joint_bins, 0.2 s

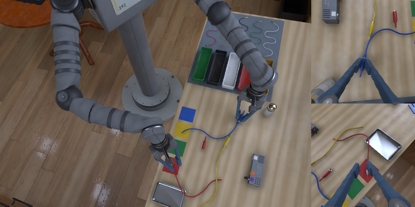R joints 65 38 -75 77 75 -76 -113, 717 -273 58, 46 -1 -89, -6 -100 -2, 22. L joints 62 6 -39 36 80 -92 155, 733 105 24, 14 -32 -94, -92 -40 0, 11. Camera 867 -335 1057, -39 15 -91, 60 79 -12

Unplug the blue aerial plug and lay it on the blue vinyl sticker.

122 129 130 144 111 132 163 45 124 134 132 156 147 92 149 0
